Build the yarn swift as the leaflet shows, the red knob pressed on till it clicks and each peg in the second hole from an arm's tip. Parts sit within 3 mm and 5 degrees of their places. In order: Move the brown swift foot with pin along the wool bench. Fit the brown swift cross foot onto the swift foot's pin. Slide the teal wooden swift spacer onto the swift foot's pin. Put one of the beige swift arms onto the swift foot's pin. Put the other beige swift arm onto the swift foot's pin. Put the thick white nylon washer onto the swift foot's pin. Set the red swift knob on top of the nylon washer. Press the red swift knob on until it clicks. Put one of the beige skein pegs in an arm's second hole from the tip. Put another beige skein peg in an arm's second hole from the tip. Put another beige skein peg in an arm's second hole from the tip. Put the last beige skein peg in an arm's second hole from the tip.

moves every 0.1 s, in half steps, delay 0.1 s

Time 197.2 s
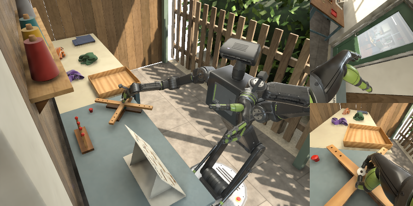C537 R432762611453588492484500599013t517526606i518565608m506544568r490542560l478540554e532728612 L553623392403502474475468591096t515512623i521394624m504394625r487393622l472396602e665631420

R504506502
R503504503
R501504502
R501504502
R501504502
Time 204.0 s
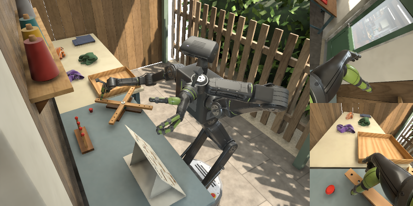C537 R387758628453588495487499599069t515488623i515601625m506543574r490540566l478539559e489727626 L498623404403502477478468592096t515512623i521394624m504394625r487393622l472396602e615631428

B514488499
hold
hold
hold
hold
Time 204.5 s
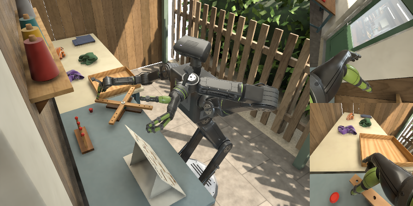C537 R382757629452588495487498599069t515488623i515601625m506543574r490540566l478539559e481727628 L493623406403502477478468592096t515512623i521394624m504394625r487393622l472396602e606631430

hold
hold
hold
hold
hold
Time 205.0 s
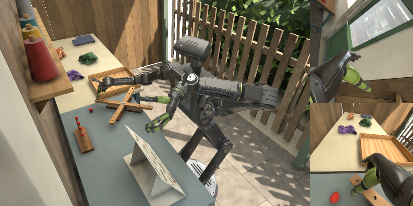C537 R381758630453588495487499599069t515488623i515601625m506543574r490540566l478539559e481727628 L492623406403502477478468592096t515512623i521394624m504394625r487393622l472396602e605631430

hold
hold
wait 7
R504490486501506507500t500515501i500491500
R504480469501512516500t500516501i500489500
R507476454500518521500t500514501
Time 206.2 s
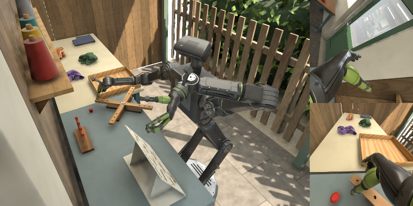C537 R381757628451587496489498599066t515491624i515600626m506543574r490540566l478539559e481727627 L492623406403502477478468592096t515512623i521394624m504394625r487393622l472396602e606631430

R506478444500522524500t500512500i500490500
R506490441503524527500t500514500i500488500
R507506439503524527500t500513500i500488500
R507534439501522528500t500505500i500494500
R506564444500522527500t500503500i500496500m500500499r500500499l501500499e502538442
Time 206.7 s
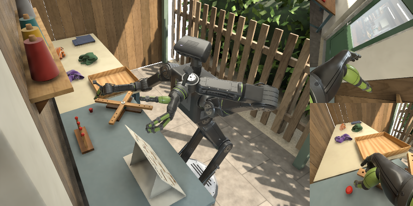C537 R382752614432573509510497599032t515515624i515579626m506543574r490540566l478539559e479735617 L492623406403502477478468592096t515512623i521394624m504394625r487393622l472396602e606631430

R500584455502518523500i500496500m500500501r499500500l501500500e500532441
R493588466502514517500t500503500e497526440
R490574482501508510500i500496500m500500501e494514454
R486552496t500507499i500492499m500500497r500500497l500500498
R491528502t500501500i499500500m500501500r501500500l500499500
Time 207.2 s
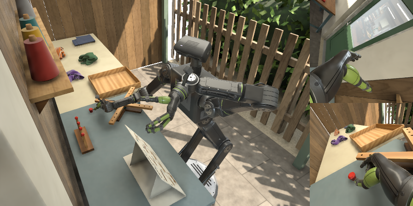C537 R380770604422559520525499597026t515518625i515574626m506543575r490540566l479539559e479743602 L492623406403502477478468592096t515512623i521394624m504394625r487393622l472396602e606631430

Rl500500501
Ri500504500m500500502r500500502
hold
hold
hold
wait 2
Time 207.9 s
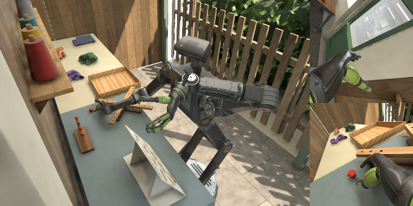C537 R379775604422559521525499597024t515520625i515574625m506543575r490540566l479539560e479743600 L492623406403502477478468592096t515512623i521394624m504394625r487393622l472396602e606631430

hold
hold
R501502501
R500502503
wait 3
R489504502
R477508504
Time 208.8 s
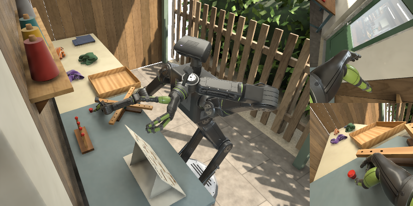C537 R378775604422559521525499597024t515520625i515574625m506543575r490540566l479539560e478743600 L492623406403502477478468592096t515512623i521394624m504394625r487393622l472396602e606631430

R471510507
R471512507
R473510506
R477508504499500501500
R489504502
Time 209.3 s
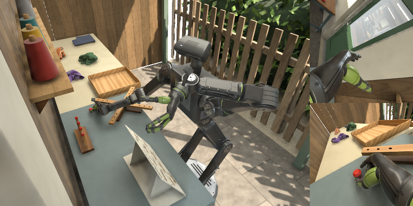C537 R371777606422559521526499597024t515520625i515574625m506543575r490540566l479539560e473740595 L492623406403502477478468592096t515512623i521394624m504394625r487393622l472396602e606631430

hold
R501500501
hold
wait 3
Rt500506500i500496500
hold
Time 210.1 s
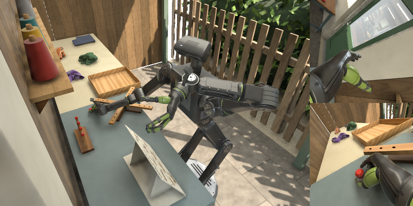C537 R369778607422558521526500597024t515520625i515574625m506543575r490540566l479539560e471739593 L492623406403502477478468592096t515512623i521394624m504394625r487393622l472396602e606631430

Rt500506500i500496500
Rt500505500i500496500
Rt500502500i500496500
Rt500503499i500497499m500500499r500500499
Rt501509497i501492498m500500497r500500497l500500498
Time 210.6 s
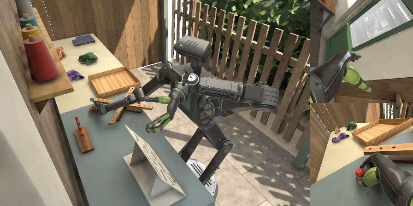C537 R369778607421558521526500597016t515526625i515570626m506543575r490540566l479539560e471739593 L492623406403502477478468592096t515512623i521394624m504394625r487393622l472396602e606631430

Rt501514496i501487497l501500497
Rt501514496m500500497r500500497
Rt501513497i502486497m500500497r500500497l501501497
Rm500500497r500500497
Rm500500497r500500497l500500498
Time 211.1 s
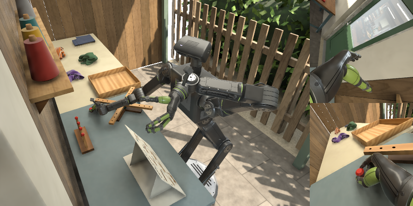C537 R369778607422558521526500597014t515527624i516569625m506544570r490540562l479540556e471739593 L492623406403502477478468592096t515512623i521394624m504394625r487393622l472396602e606631430

Rm500500497r500500497l500500498
R503498500
R503492500m500500497r500501497l500501498
R504478502
R506460503
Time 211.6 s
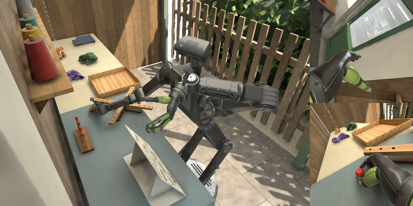C537 R369777606422558521526500597014t515527624i516569625m506544566r490540558l479540553e471739594 L492623406403502477478468592096t515512623i521394624m504394625r487393622l472396602e606631430

R525448504m500501498r500501499l500501498
R555446507500502500500
R579450510e548516565
R590458510m500501499r499501499e553512568
R596466508e564520550
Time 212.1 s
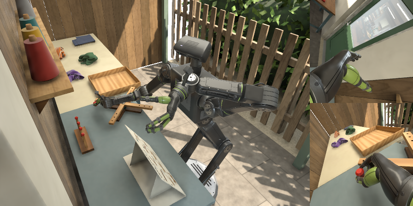C537 R382763608422559521526500597014t515527624i516569625m506545563r490542556l478542551e479741605 L492623406403502478478468592096t515512623i521394624m504394625r487393622l472396602e606631430

R599472508e575536524
R600476509e585544502
R602478508e591546488
R601476511501502501500e590538486
R601476511e589534479
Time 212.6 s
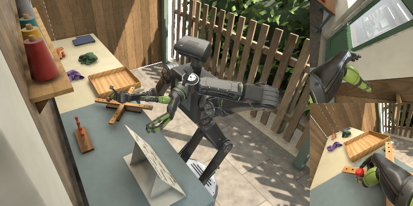C537 R410755609422559520525501597015t515527624i516569625m506545563r490542556l478542551e501751611 L492623406403502477478468592096t515512623i521394624m504394625r487393622l472396602e606631430

R599478511503502500500e591530469
R594486509e591524466
R576502507e581514470
R547524504
R521528503
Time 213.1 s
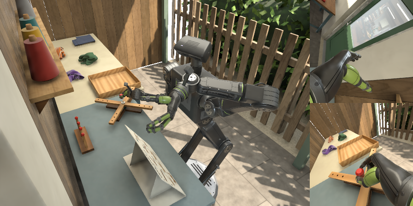C537 R433751611422559520525500597015t515527624i516569625m506545563r490542556l478542551e525758605 L493623406403502477478468592096t515512623i521394624m504394625r487393622l472396602e606631430

R507518502500502500500
hold
hold
hold
Rt503513497r500501500
hold
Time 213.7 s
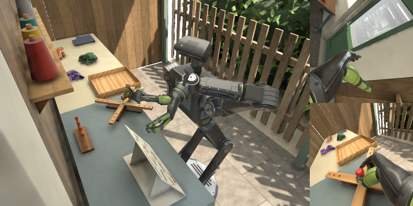C537 R435754612422559521526500597015t515527624i516569625m506545563r490542556l478542551e530758604 L493623406403502477478468592096t515512623i521394624m504394625r487393622l472396602e606631430

hold
hold
hold
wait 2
R499504501
hold
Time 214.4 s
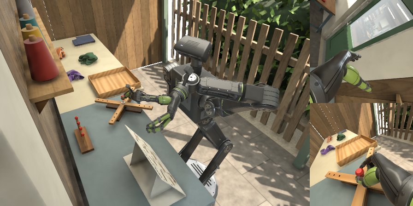C537 R435754612422559521526500597015t516527624i516569625m506545563r490543556l478542551e530758604 L493623406403502477478468592096t515512623i521394624m504394625r487393622l472396602e606631430

hold
hold
R496510496503500500500
R492514491507500499500t500513497i501487496
R493512493
R499506499
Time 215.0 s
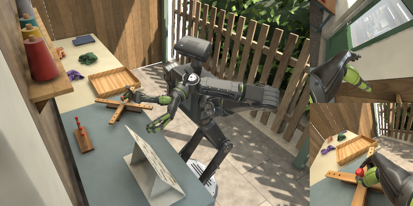C537 R434756611422558523526498596015t516527624i516569625m506545563r490543556l478542551e529758604 L493623406403502477478468592096t515512623i521394624m504394625r487393622l472396602e606631430

hold
hold
hold
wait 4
R501502501499500501500
R501504501496500501500
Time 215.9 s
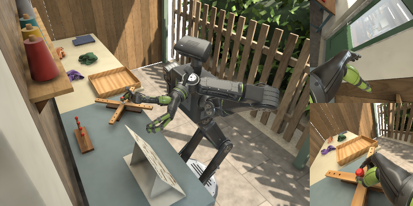C537 R434756610422558523526497596015t515527624i515568625m506545563r490543556l478542551e529758603 L493623406403502477478468592096t515512623i521394624m504394625r487393622l472396602e606631430

R500504503494500503500
R500504503
R500506503
R500508503
hold
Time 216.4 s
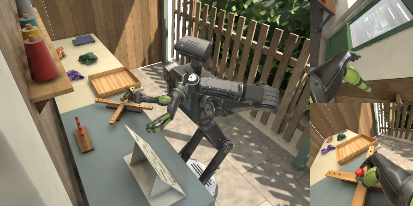C537 R434757611421558521526500596015t515527624i515568625m506545563r490543556l478542551e530758603 L493623406403502477478468592096t515512623i521394624m504394625r487393622l472396602e606631430

R499506501
R499506501
R500506503
R500508503
R499510501
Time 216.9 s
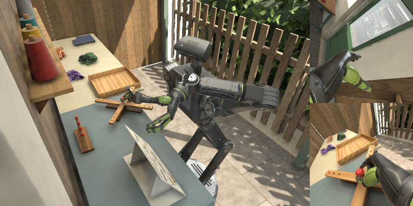C537 R433758611421558521526500596015t515527624i515568625m506545563r490543556l478542551e531758603 L493623406403502477478468592096t515512623i521394624m504394625r487393622l472396602e606631430

R500512500
R500512500
hold
hold
R501504501
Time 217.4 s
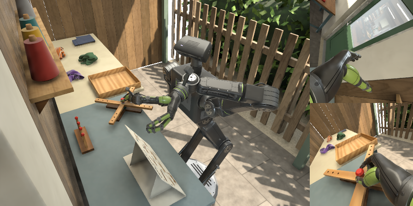C537 R433760611421558521526500596015t515527624i515568625m506545563r490543556l478542551e531758603 L493623406403502477478468592096t515512623i521394624m504394625r487393622l472396602e606631430

hold
hold
R499502501t501507499i501494499
Rt500501500i500500501
Rt500498500i500502500
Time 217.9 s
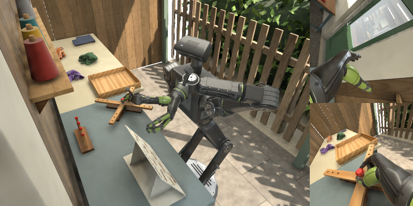C537 R434760611421558521526500596015t515526624i515568625m506545563r490543556l478542551e532758603 L493623406403502477478468592096t515512623i521394624m504394625r487393622l472396602e606631430

Rt500496500i500504500
Rt500496500
hold
Rt500497500m500499505r500498503l500498504
Rm500498507r500498506l500499503
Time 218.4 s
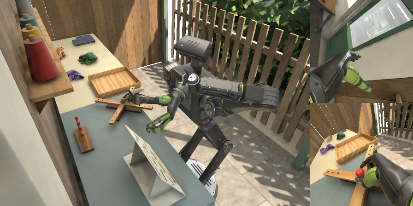C537 R433760611421558521526500596022t515522625i515573625m506545563r490543556l478542551e531758603 L493623406403502477478468592096t515512623i521394624m504394625r487393622l472396602e606631430

Ri500501500m500498507r500499504l501498506
Rm500500506r500500502l501500503
Rm500500505r500500502l500500503
Rl500500502
Rr500500502
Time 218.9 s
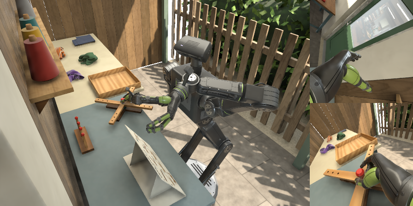C537 R433760611421558521526500596024t515520625i515574625m506544572r490541561l478540557e531758603 L493623406403502477478468592096t515512623i521394624m504394625r487393622l472396602e606631430

Rr500500502
Rr500500502l501500501
R504492499r500500502
R513470496501498499500e495498510
R514460498503494492500r500499501l500499501e492494518
R510464499508486485500r500499501e489492523
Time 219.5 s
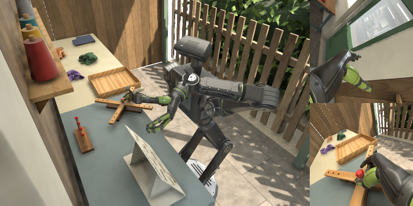C537 R435756610421558521526500597024t515520625i515574625m506543574r490541565l479540559e531758604 L493623406403502477478468592096t515512623i521394624m504394625r487393622l472396602e606631430

R503476500509480481500e487490530
R497490503510480478500
R493496504511478477500
R493498504511478477500
R494498503511478477500
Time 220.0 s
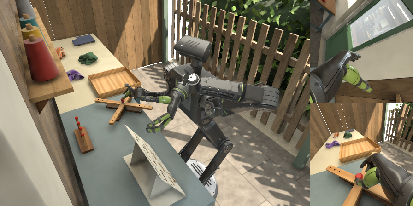C537 R436751610430570514507488599024t515520625i515574625m506543574r490540566l478539560e528755611 L493623406403502478478468592096t515512623i521394624m504394625r487393622l472396602e606631430

R494498503511478477500
R494498503511478477500e481480536
R493500501511478479500
R491500502511480479500
R493498501510480478500
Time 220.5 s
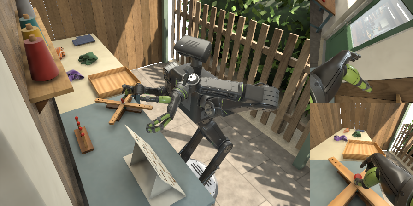C537 R435750610444583509483477596024t515520625i515574625m506543574r490540566l478539560e524751620 L493623406403502478478468592096t515512623i521394624m504394625r487393622l472396602e606630430

R494498500508482482500
R496500501506486486500
R499500501505492490500
hold
R500502500
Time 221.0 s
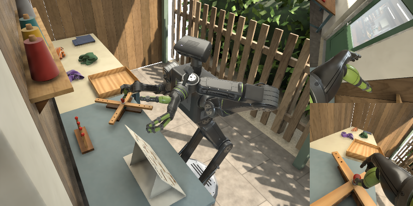C537 R434750611457590509465474590024t515520625i515574625m506543574r490540566l478539560e520747625 L493623406403502478478468592096t515512623i521394624m504394625r487393622l472396602e606631430

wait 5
Rt504502500i500504500m500500501
Rt528514498i500518500m499499515r500500505l501500501
Rt548536486i505548489m497528545r498509535l500500514
Rt548555469i507558477m497581544r494551554l492523540
Rt521563457i508543477m499602514r492596530l482564537
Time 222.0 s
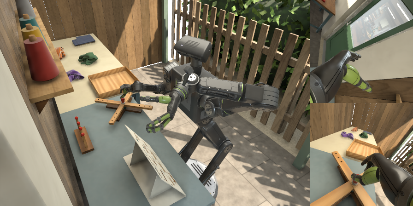C537 R434750611457590509465474590022t543533623i516595625m505544594r490539577l479538563e520747625 L493623406403502477478468592096t515512623i521394624m504394625r487393622l472396602e606631430

Rt494552461i507520485m501577487r493589500l481581509
Rt486530477i505509492m501533482r499550482l487560486
Rt493509493i501501500m500507494r501513491l496523485
Rt497494506i494479517m499480512r502494504l499504496
Rt493479513i491446528m499432515r503455516l502480513
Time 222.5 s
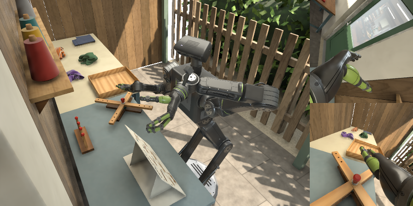C537 R434750611457590509465474590027t560602575i526641600m504648608r482638604l459620588e520747625 L493623406403502477478468592096t515512623i521394624m504394625r487393622l472396602e606631430

Rt482465512i493420521m501404482r505414496l511439511
Rt470456501i497434508m503423455r506416459l517423481
Rt471463493m502465453r505451451l514444462
Rt482478493i500488498l509480463
Rt491489498i500496499
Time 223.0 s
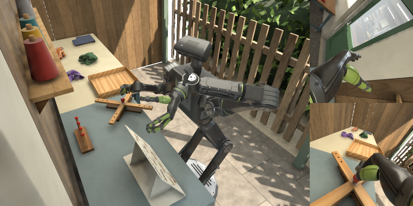C537 R434750611457590509465474590000t536562586i516559627m505546588r489544588l471546587e520747625 L493623406403502477478468592096t515512623i521394624m504394625r487393622l472396602e606631430

Rt496498498i500496499r500500494l501500494
R500504500t497498499i501495499l501500497
R500510500
R500514500t499499499
R500514500
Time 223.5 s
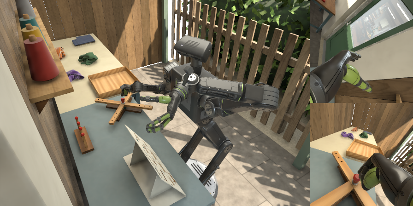C537 R434751611457590509465474590000t521545581i517548625m506543574r490540566l478539560e520747625 L493623406403502477478468592096t515512623i521394624m504394625r487393622l472396602e606631430

R501514499e504498504
R501514499
R500512500
R500512500
R500514500
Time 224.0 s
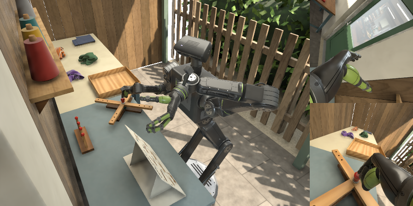C537 R434754611457590509465474590000t521545580i518548624m506543574r490540566l478539560e522747625 L493623406403502478478468592096t515512623i521394624m504394625r487393622l472396602e606631430

R500514500
R500514500
R501516501i500499500
R501520501
R500524500i499500500
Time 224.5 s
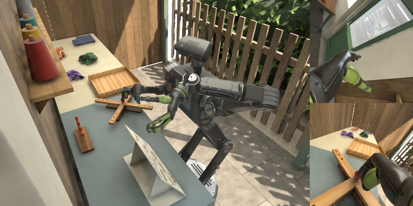C537 R434756610456589509466474590000t521545580i518548624m506543574r490540566l478539560e523748625 L493623406403502477478468592096t515512623i521394624m504394625r487393622l472396602e606631430

R499528501
R499532501i499501500
R497504503499500499500
R499504501499500496500
Ri499502501
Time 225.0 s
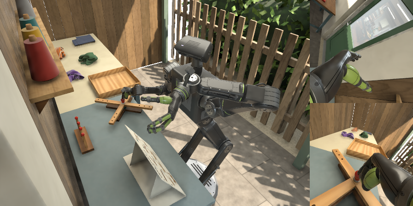C537 R434756610455589509466473590000t521544580i517547624m506543574r490540566l478539560e524748624 L493623405403502477478468592096t515512623i521394624m504394625r487393622l472396602e606631430

R500504500i500502501
hold
Ri500502501
R499502501i499502501
R500486503499500499500
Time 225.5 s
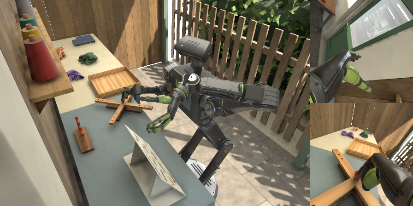C537 R434756610456589510466473590000t521544580i518547624m506543574r490540566l478539560e523748624 L493623405403502477478468592096t515512623i521394624m504394625r487393622l472396602e606631430

R500464503
R500450500i500501500e467492508
R500446497i500501500
R500464500
Ri500502501
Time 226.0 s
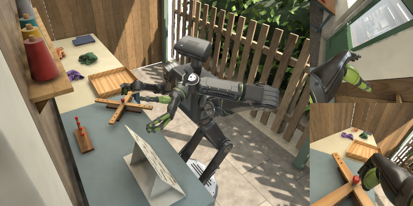C537 R434746611456590509465474590000t521544580i517546624m506543574r490540566l478539560e517747625 L493623406403502477478468592096t515512623i521394624m504394625r487393622l472396602e606631430

Ri500502501
hold
E499500
E486501
E461504
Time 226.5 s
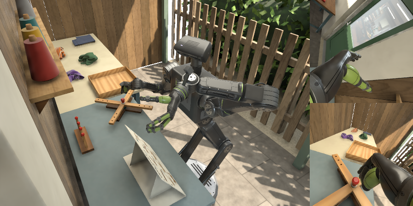C537 R434744611457590509465474590000t521544580i518548625m506543574r490540566l478539560e516747625 L493623406403502477478468592096t515512623i521394624m504394625r487393622l472396602e606631430

E429507
E397510
E372512
E357514
E354514
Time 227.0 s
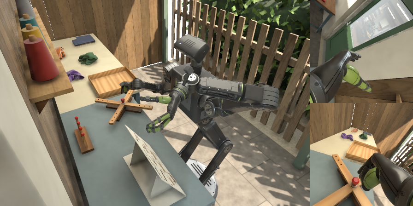C537 R434744611457590509465474590000t521544580i518548625m506543574r490540566l478539560e516747625 L493623406403502477478468592096t515512623i521394624m504394625r487393622l472396602e606631430

E362513
E381511
E410509
E446506
hold
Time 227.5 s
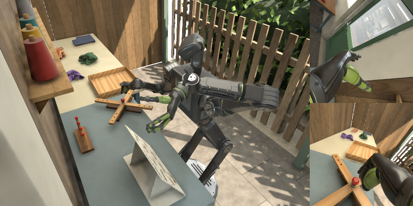C537 R434744611457590509465474590000t521544580i518548625m506543574r490540566l478539560e516747625 L493623406403502477478468592096t515512623i521394624m504394625r487393622l472396602e606631430

hold
hold
hold
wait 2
R500500500
hold
